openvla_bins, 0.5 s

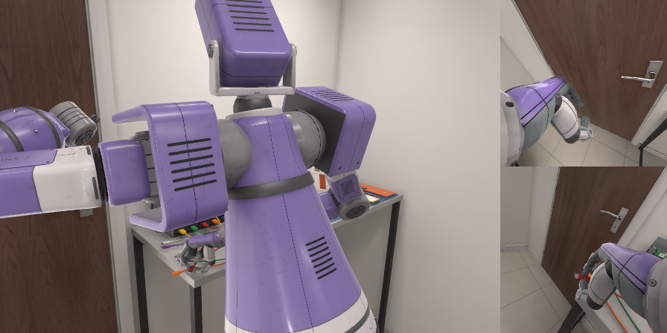R -162 289 1010, -33 94 12, -90 -35 26, 1, tips 18 35 106, 20 56 108, 7 45 63, -10 43 56. L -441 66 842, 2 81 58, 100 3 -8, 12, tips 18 -28 106, 18 -66 108, 6 -44 74, -10 -40 66. Base. Camera 1428, 1 -96 -27

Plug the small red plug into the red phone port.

126 114 145 109 185 113 0 128 123 131 127 132 130 128 129 128 128 128 128 128 128 128 128 128 128 33 128 128 128 128 128 128 128 128 128 128 128 128 128 128 128
